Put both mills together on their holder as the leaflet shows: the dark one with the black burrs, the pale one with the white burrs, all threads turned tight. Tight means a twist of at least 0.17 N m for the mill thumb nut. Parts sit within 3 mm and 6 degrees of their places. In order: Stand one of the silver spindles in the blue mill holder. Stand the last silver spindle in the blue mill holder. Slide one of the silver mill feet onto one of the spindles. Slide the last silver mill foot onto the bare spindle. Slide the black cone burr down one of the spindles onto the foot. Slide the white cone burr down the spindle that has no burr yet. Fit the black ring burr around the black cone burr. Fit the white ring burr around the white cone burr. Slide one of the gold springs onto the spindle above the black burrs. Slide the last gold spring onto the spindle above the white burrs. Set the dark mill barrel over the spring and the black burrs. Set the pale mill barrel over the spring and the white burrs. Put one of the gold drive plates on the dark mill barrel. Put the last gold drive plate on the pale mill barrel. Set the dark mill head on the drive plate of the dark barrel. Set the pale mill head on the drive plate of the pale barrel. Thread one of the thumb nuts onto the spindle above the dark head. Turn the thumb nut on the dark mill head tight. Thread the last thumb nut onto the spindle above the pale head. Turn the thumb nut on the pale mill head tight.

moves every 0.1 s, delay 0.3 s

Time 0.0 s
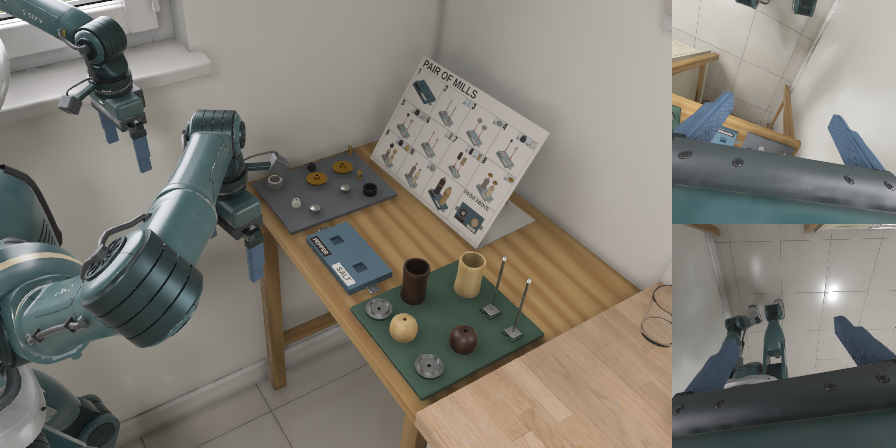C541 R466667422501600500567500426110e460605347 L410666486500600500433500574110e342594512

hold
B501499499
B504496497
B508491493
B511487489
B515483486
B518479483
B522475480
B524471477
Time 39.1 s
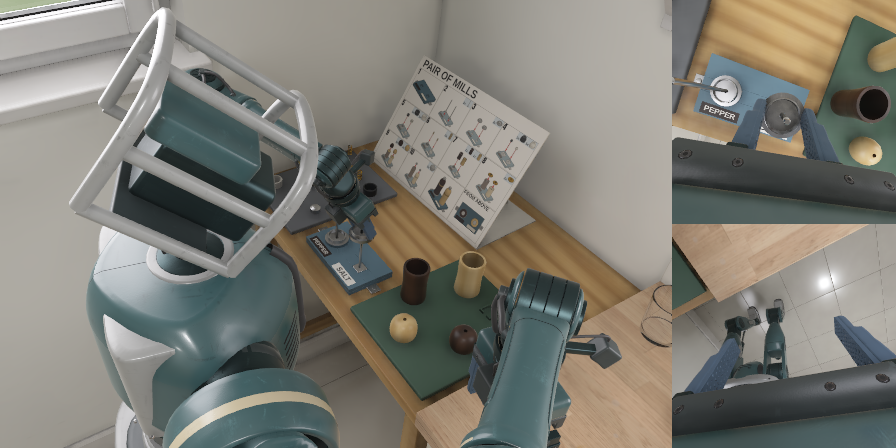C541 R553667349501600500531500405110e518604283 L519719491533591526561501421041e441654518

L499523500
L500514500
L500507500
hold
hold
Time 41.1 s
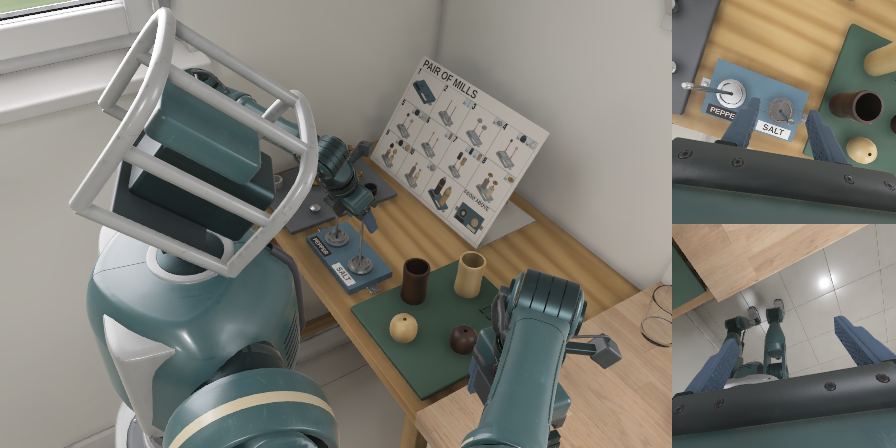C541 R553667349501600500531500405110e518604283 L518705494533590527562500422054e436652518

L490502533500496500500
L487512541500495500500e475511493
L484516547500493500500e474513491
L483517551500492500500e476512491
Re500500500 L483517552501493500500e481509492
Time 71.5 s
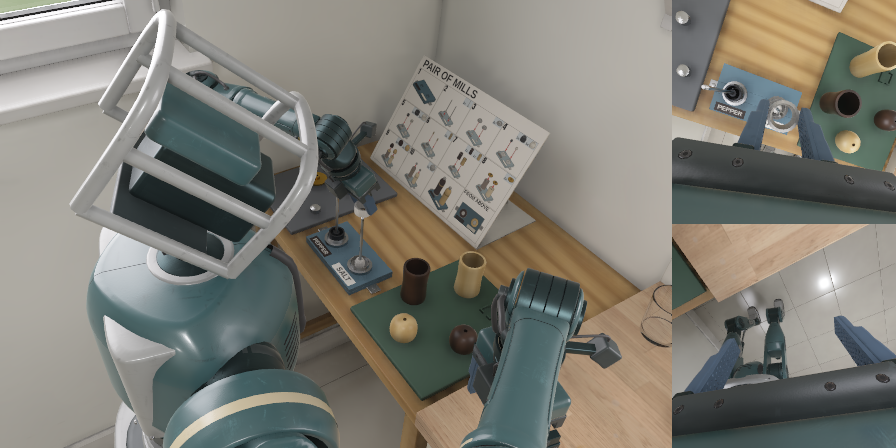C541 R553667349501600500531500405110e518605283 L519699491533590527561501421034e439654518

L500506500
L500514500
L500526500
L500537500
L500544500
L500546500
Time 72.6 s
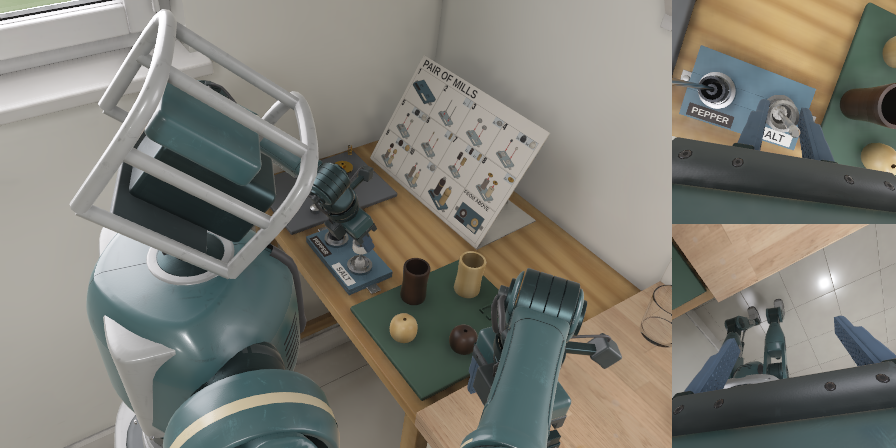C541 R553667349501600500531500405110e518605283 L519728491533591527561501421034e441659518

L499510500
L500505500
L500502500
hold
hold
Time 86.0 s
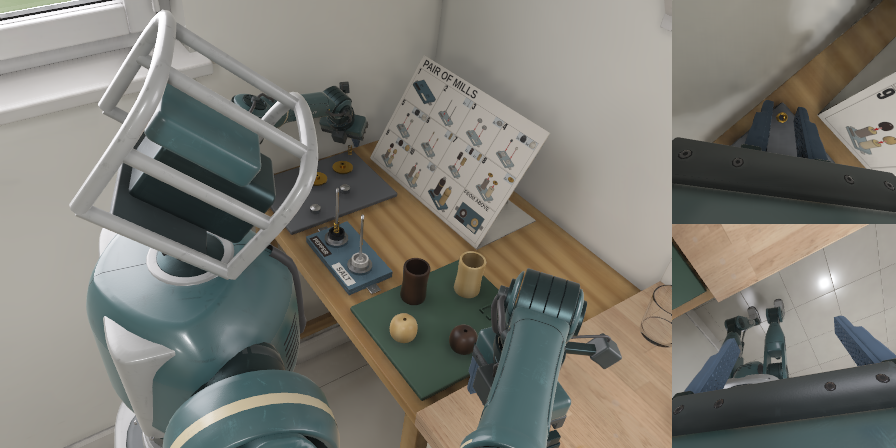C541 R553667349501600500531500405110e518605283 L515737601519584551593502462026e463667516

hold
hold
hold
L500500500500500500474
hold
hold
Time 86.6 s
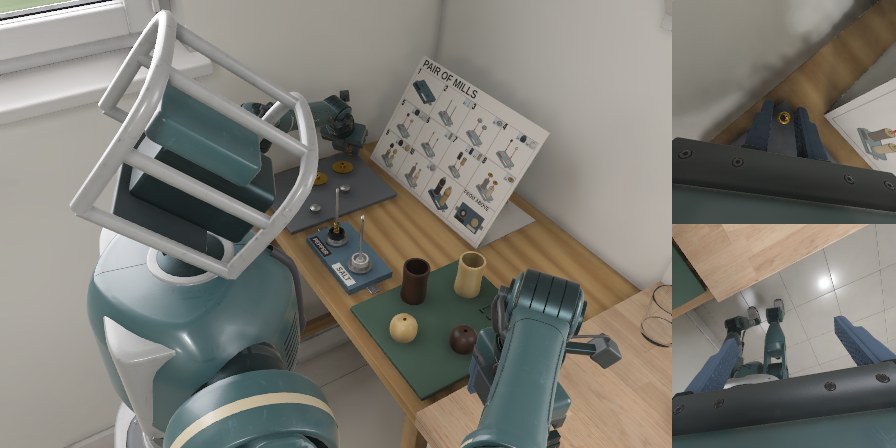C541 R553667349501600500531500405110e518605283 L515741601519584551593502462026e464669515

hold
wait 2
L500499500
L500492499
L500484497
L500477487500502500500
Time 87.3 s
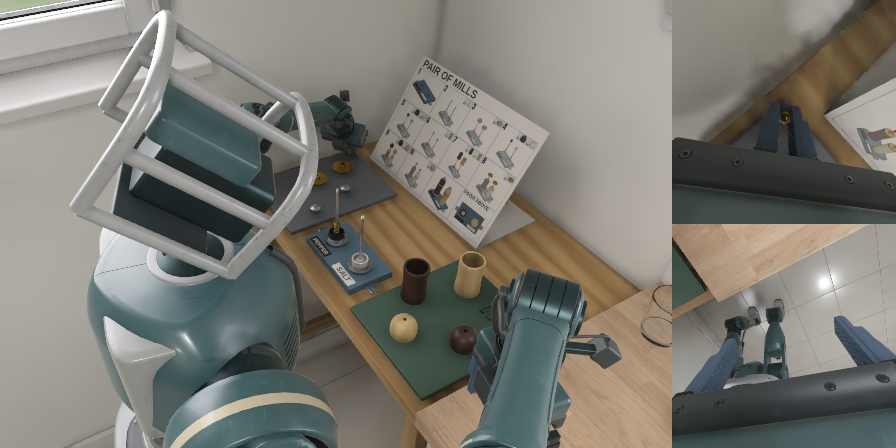C541 R553667349501600500531500405110e518605283 L515741601519584551593502462011e464669515

L501473476500503500500
L501473464500505500500
L503476453499507500500
L503480447499507500500
L503482445500507500500
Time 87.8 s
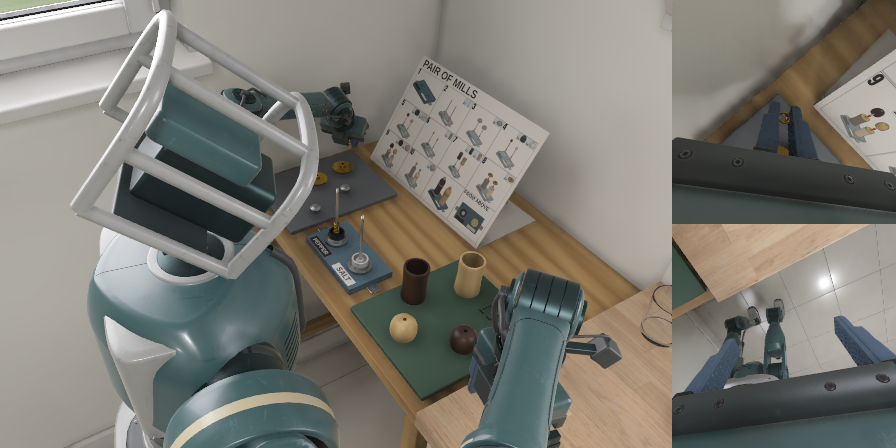C541 R553667349501600500531500405110e518605283 L515730594521583551591502459011e449660518

L503483445500508500500
L503483445499508500500
L503483445499508500500
L503483445499508501500
L503483445499508501500
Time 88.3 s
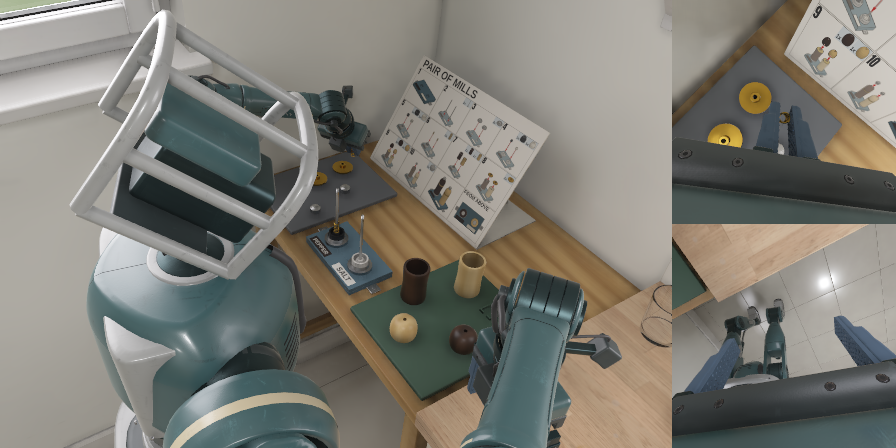C541 R553667349501600500531500405110e518605283 L516720566528583548585501447011e431656517

L504483445500508500500
L503483444500507500500
L503484444499507501500
L503483445499508501500
L503483445499508500500
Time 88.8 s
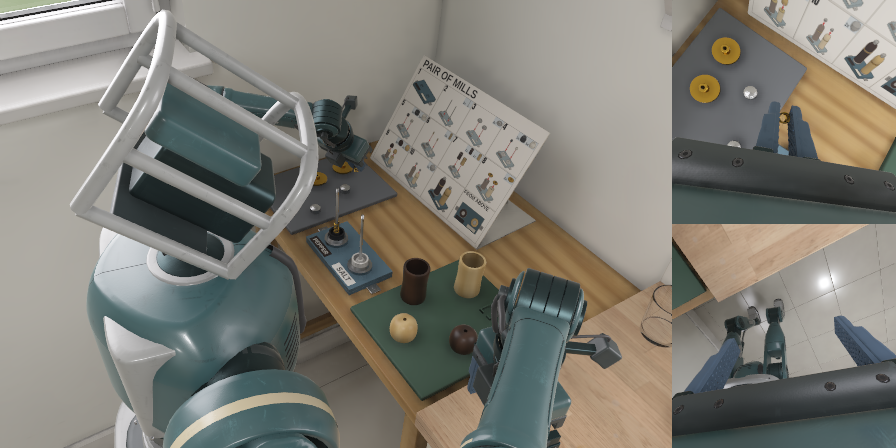C541 R553667349501600500531500405110e518605283 L518710537535583543577501436011e424655515

L503484446500508500500
L504486448500507500500
L503489453499506501500
L502493459499506501500
Re500500500 L501499472500504500500e516497503
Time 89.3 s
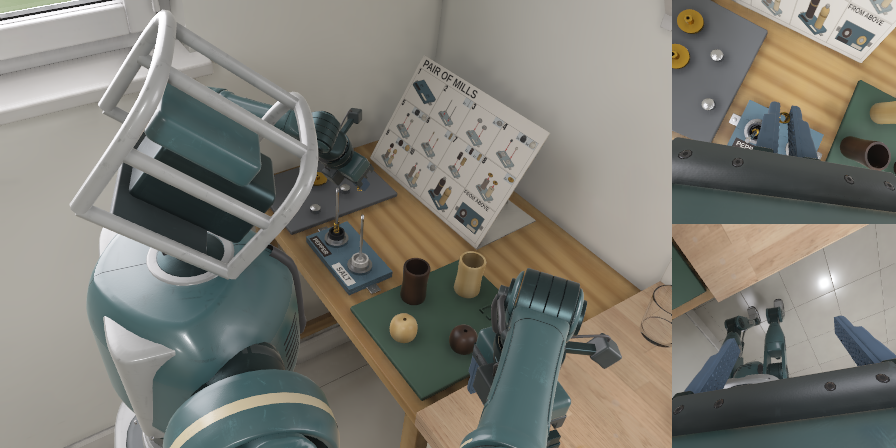C541 R553667349501600500531500405110e518605283 L519701507540583538567501426011e429654516

L501505485500502500500
L501505495
L500504499
hold
hold
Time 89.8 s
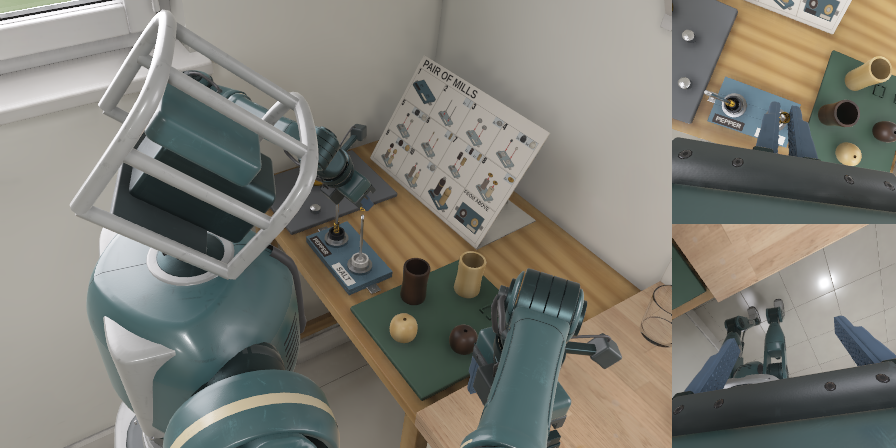C541 R553667349501600500531500405110e518605283 L520699492543583535562501422011e436654518

L500502500
L500505500
L500509500
L500513500
L500522500
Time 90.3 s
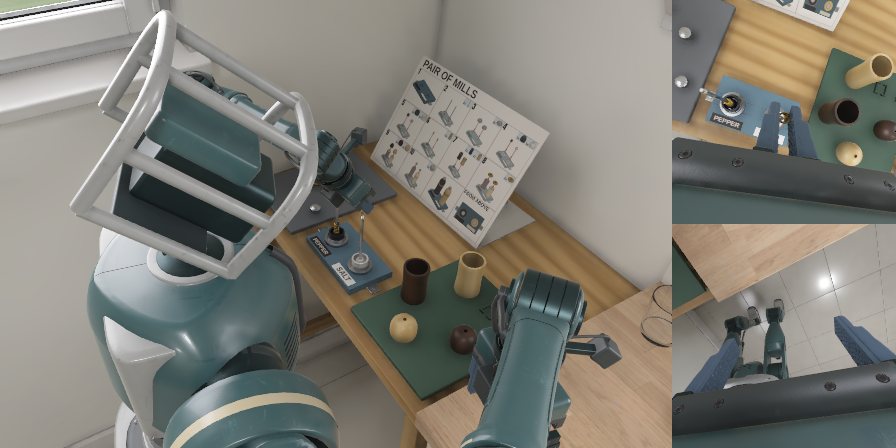C541 R553667349501600500531500405110e518605283 L519701492543584535562501422011e436654518

L500531500
L500540500
L500546500
L500545499
L500539499
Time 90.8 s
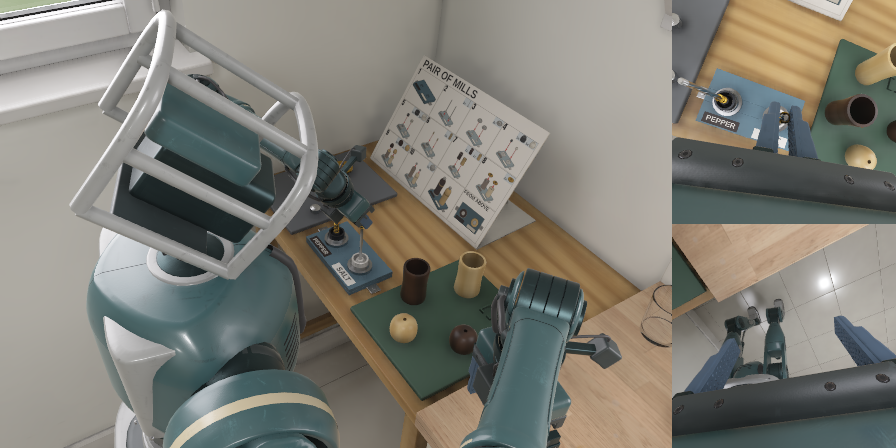C541 R553667349501600500531500405110e518605283 L519715492543584535562501422011e437657518

L500527500
L499516500
L499507500
hold
hold
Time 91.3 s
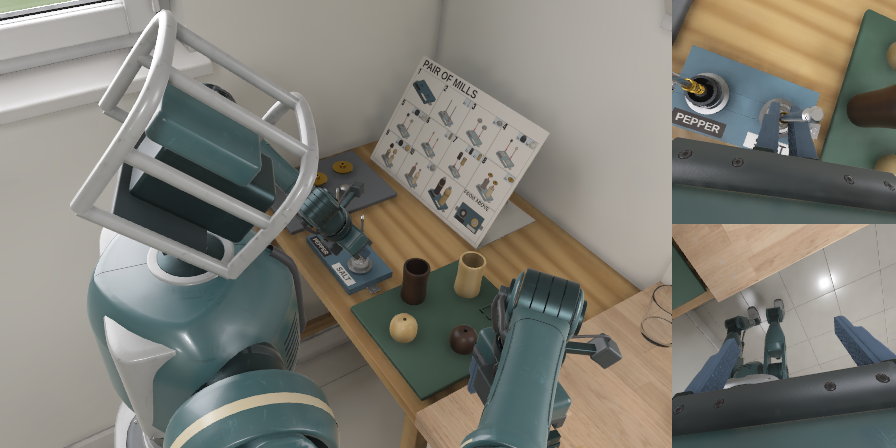C541 R554667349501600500531500405110e518605283 L519732491543584534562501421011e442661518

L500501500500500500540
L500501500500500500540
L500501500499500500540
L501500500500500500540
L500499500500500500537
L500499500
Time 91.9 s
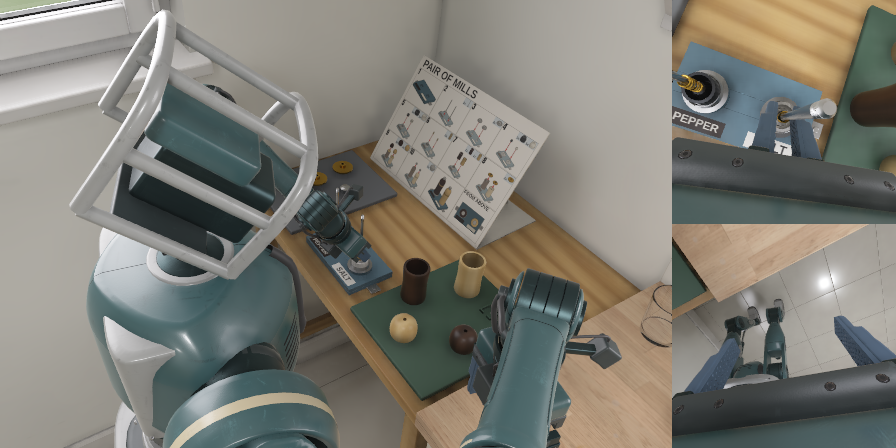C541 R553667349501600500531500405110e518605283 L519733491543584534562501421025e442661518

hold
hold
hold
hold
L500499500
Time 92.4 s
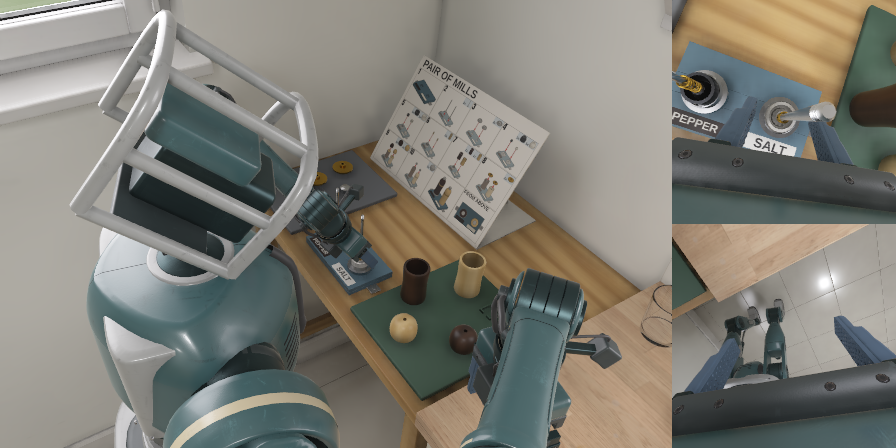C541 R553667349501600500531500405110e518605283 L519733491543584534562500421067e442661518

L500492500
L500483500
L501470500
L502458499
L504449497500501501500
L506447495500502501500e503487501
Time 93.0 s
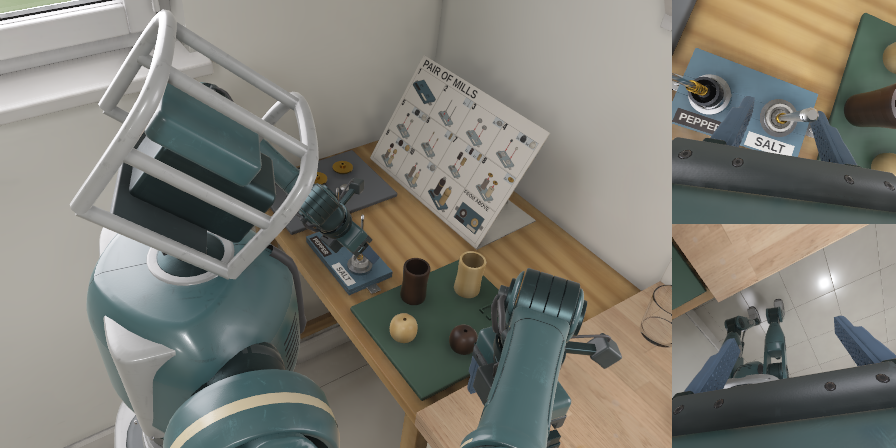C541 R553667349501600500531500405110e518605283 L520725491543584534562500421067e440659518

L512452492499503501500e513487502
Re500500500 L518462487498505502500e523489502
L523481484498506503500e532494501
L528498481498507503500e537496500
L532517478497508504500
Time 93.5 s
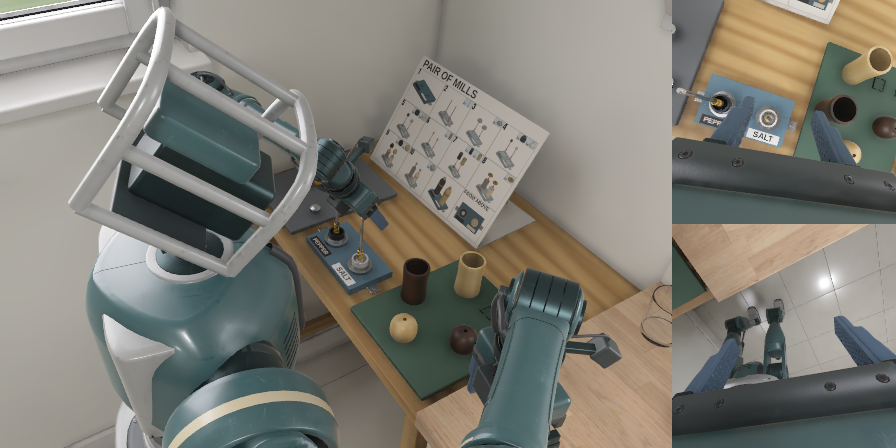C541 R553667349501600500531500405110e518604283 L525700488543585531558501419067e443653518

L534529477497509504500
L532535477497508504500
L528534480498507504500
L519527486499505502500
L511519493499503501500
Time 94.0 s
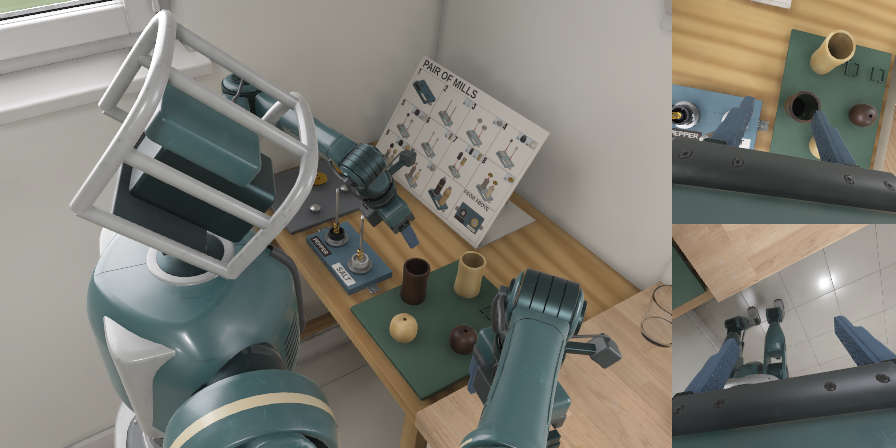C541 R554667349501600500531500405110e518605283 L541709476540589521546501411067e465655516

L504510497
hold
hold
hold
L500506500500501499500
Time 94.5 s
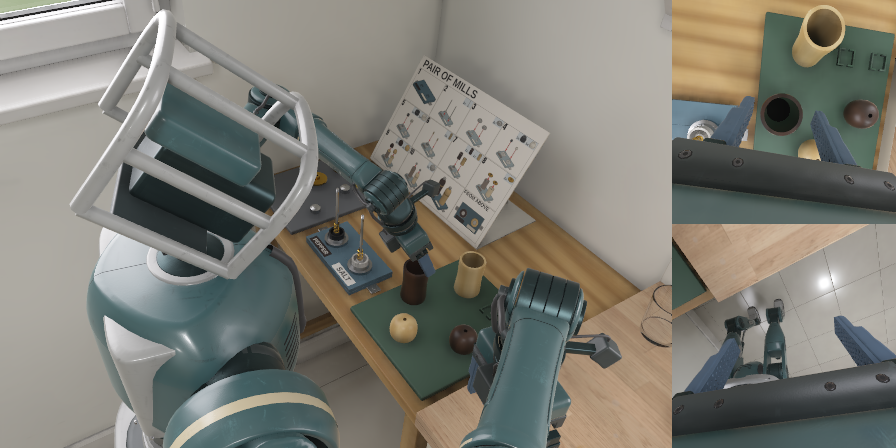C541 R553667349501600500531500405110e518605283 L546718472538591518541500409067e472658514

L500512500
L499519500
L500522500
L500521500e502506499
L500516500e502504499
L500508500e503502498
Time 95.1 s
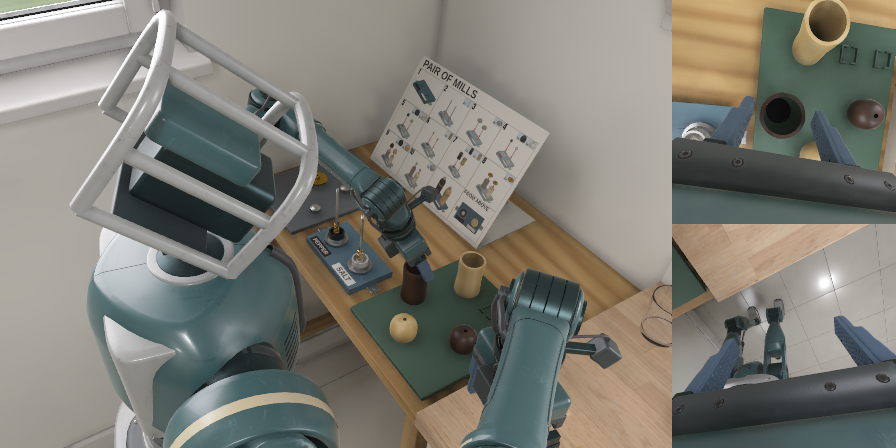C541 R553667349501600500531500405110e518605283 L546724472539590517540500408067e472661514

hold
hold
hold
L500500500500500500460
L500500500500500500460
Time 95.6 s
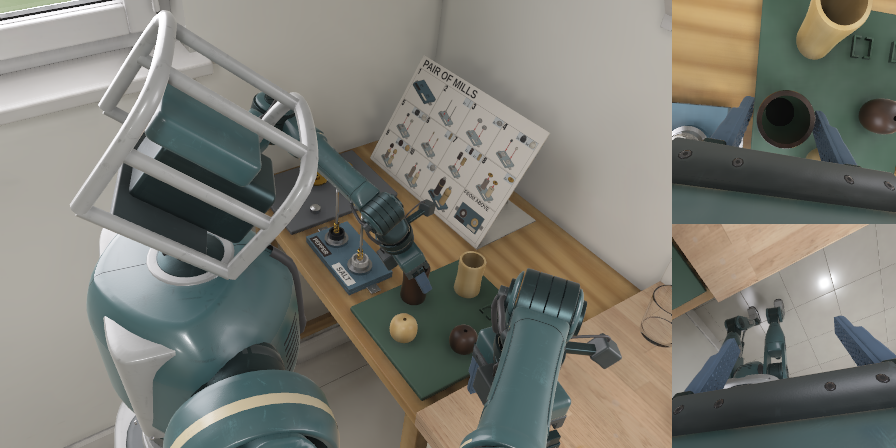C541 R553667349501600500531500405110e518605283 L546730472539590517540500408067e473662514

L500500500500500500460
L500500500500500500460
L500500500500500500490
L500500500500500500490
L500499500500500500490
L500492500
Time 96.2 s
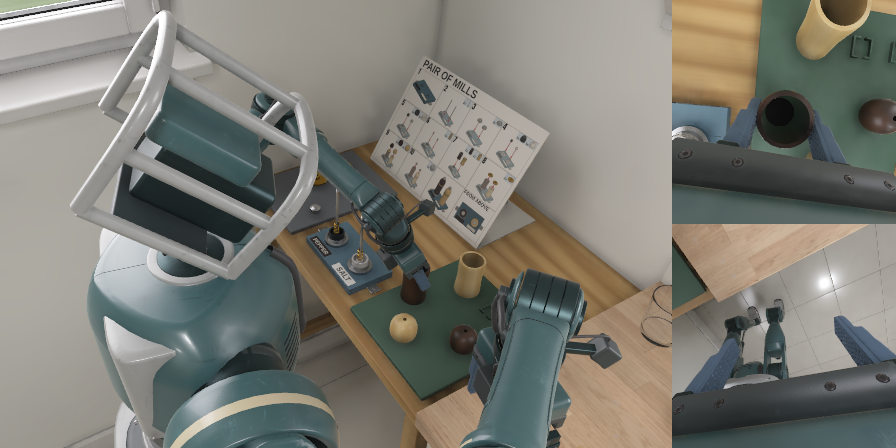C541 R553667349501600500531500405110e518605283 L546730472539590517540500408052e473662514

L500483501
L499470501
L498459502
L496451504500499500500
Re500500499 L494448506e490478503
L490448510500498500500
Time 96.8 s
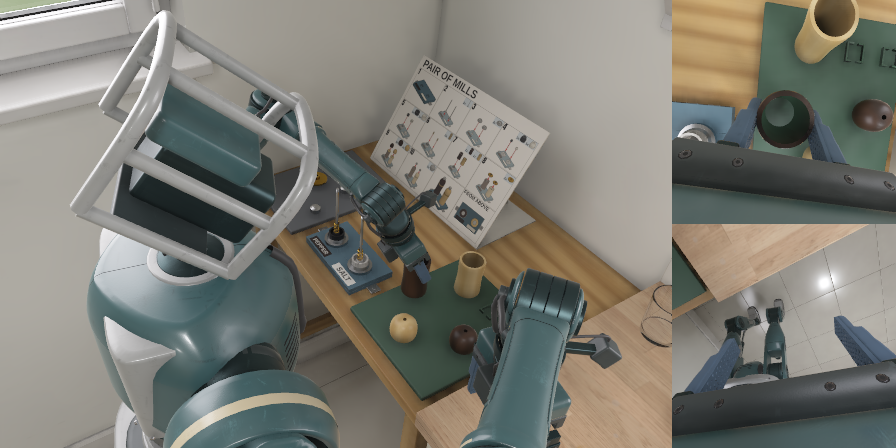C541 R554667349501600500531500405110e518605283 L546720472539590517540500408052e471658515

L486450514500497500500
L481455520500496500500
L476461525500496500500
L469470530500495500500
L465480535501494501500
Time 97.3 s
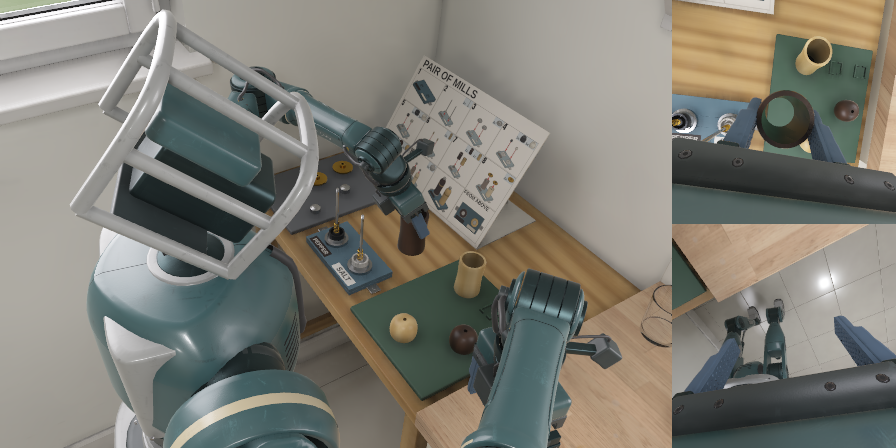C541 R554667349501600500531500405110e518605283 L541693478539590519544500410052e462649517

L463489538500493501500
L463495538500493500500
L464499537500493500500
L466500534501494500500
L470503530501494501500
